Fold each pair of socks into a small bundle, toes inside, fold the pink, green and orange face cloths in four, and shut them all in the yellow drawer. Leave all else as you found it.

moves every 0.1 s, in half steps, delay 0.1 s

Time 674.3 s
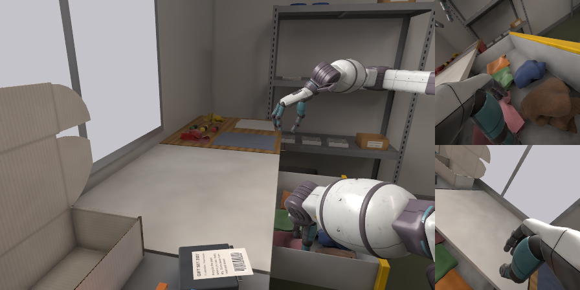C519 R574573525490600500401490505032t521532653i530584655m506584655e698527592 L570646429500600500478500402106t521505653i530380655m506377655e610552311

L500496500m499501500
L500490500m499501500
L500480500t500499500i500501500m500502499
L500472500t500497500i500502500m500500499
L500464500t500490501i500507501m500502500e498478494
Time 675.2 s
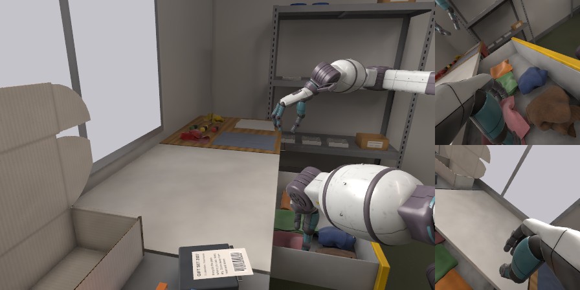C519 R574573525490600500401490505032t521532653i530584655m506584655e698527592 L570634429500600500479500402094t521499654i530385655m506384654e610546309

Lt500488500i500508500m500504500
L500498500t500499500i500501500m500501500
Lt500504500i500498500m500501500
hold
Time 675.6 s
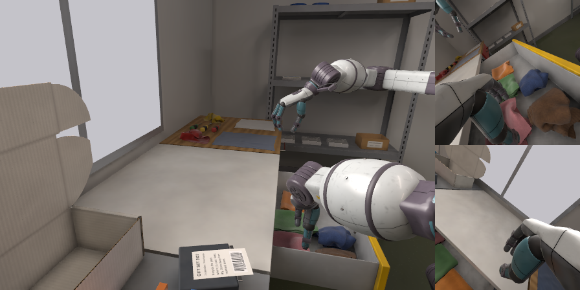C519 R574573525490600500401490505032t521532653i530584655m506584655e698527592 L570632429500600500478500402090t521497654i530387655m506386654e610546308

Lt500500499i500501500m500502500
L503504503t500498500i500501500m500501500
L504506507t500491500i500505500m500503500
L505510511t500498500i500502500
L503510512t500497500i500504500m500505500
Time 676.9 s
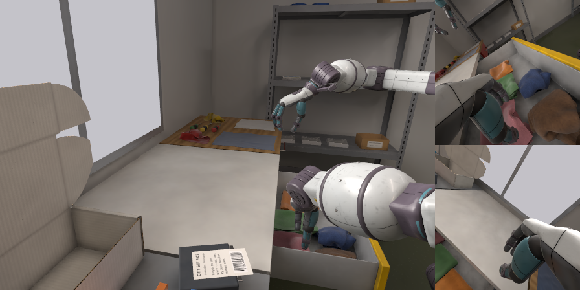C519 R574573525490600500401490505032t521532653i530584655m506584655e698527592 L572639434500600500478500402063t522484653i530400655m506401654e608549313

L501524502t500498500m500501500
L502526501t500494500i500504500m500502500
L502524499t499500500i500500499m500499500
L500522500t500502500i500498500m500498500
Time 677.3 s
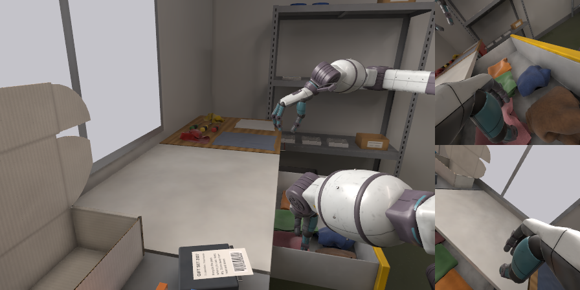C519 R574573525490600500401490505032t521532653i530584655m506584655e698527592 L572643434500600500478500402056t521480653i530404655m506403654e608551314

L499518498
L500514500
hold
hold
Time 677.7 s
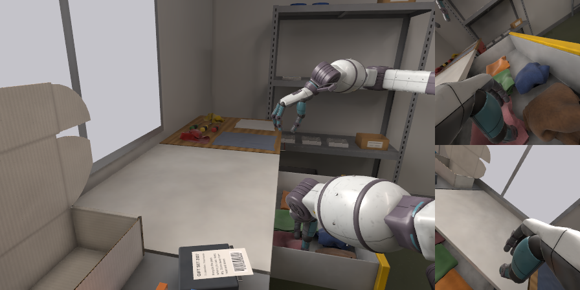C519 R574573525490600500401490505032t521532653i530584655m506584655e698527592 L572646434500600500478500402061t521483653i530401655m506401654e608553314

L500502500t500501500
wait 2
L499502498t500504500i500497500m500497501
L499504496t500503500i500498500
L498504494t500507499i500494499m500494500
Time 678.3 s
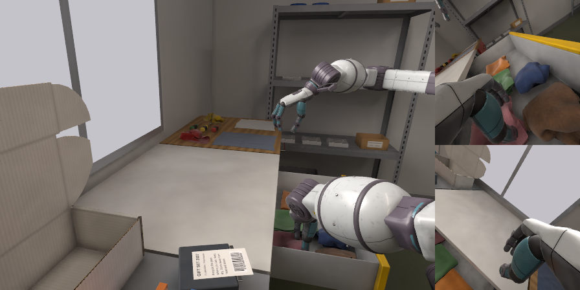C519 R574573525490600500401490505032t521532653i530584655m506584655e698527592 L572646434500600500478500402064t521484653i530400655m506400655e608553314

L498502494t500504500i500497500m500496500
L498502494t500507500i500494500m499493500
L498502494t500504500i500497500m499496500
L496502493t500506500i500494500m500493500e498492499
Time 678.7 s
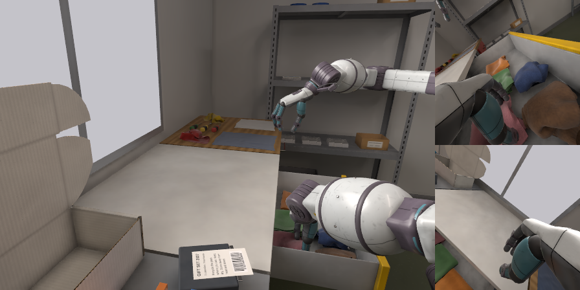C519 R574573525490600500401490505032t521532653i530584655m506584655e698527592 L572647433500600501478501402076t521490653i530394654m505394654e608553313

L496502493i500496500e498492499
L497502495t501507500i500493500m500492500e499496498
L500502494
Lt501507500i499493500m500492500
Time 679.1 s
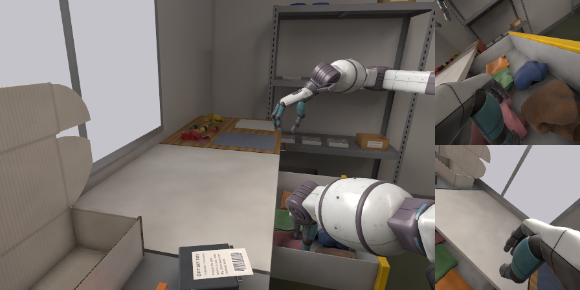C519 R574573525490600500401490505032t521532653i530584655m506584655e698527592 L572647431500600501479501402090t522497653i530387655m506387654e608552313

L499502496t500503500i499494499m500493500
L499498498t499500500i500496499
L499494498t499497500i500499500m500498500
L500484500t500492501i500505501m500503500
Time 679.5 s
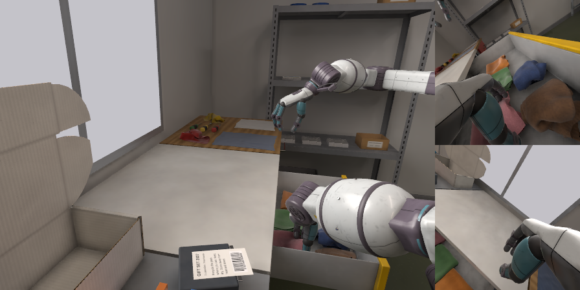C519 R574573525490600500401490505032t521532653i530584655m506584655e698527592 L572646431500600501479501402096t521499653i529382654m506382654e609552312

L500476500t500488501i500510501m500506500
L500462500t500487501i500510501m500507500
L500454500t500505500i501499500m500502501
L500446500t500509499m500499500e500472492
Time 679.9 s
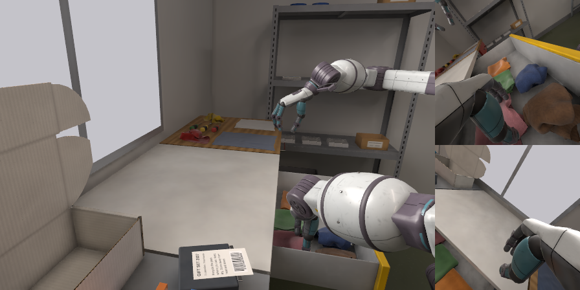C519 R574573525490600500401490505032t521532653i530584655m506584655e698527592 L572639431500600500478500402078t521488654i529391655m506388654e609549311

L500446500e498472494
L500462500m500499500
hold
hold
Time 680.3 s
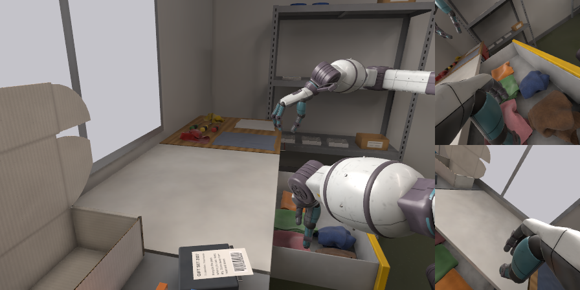C519 R574573525490600500401490505032t521532653i530584655m506584655e698527592 L572632431500600500478500402090t521497653i530387655m506386654e609545309

hold
hold
L495502497t500497500i500501500m500502500
L490506492t500496500i500504500m500505500
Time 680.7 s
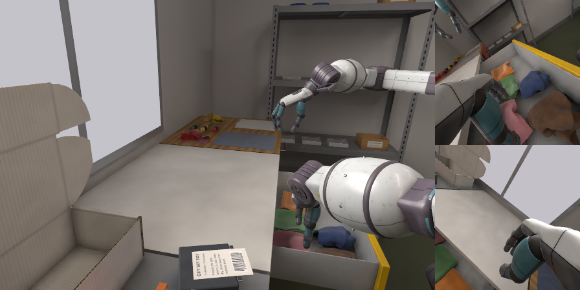C519 R574573525490600500401490505032t521532653i530584655m506584655e698527592 L571632430500600500478500402088t522496653i530387655m506387655e609545309

L485508490t500495500
L483510490t500495500i500504500m500505500
L481512493t500495500i500504500m500505500
L484516494t500495500i500504500m500505500
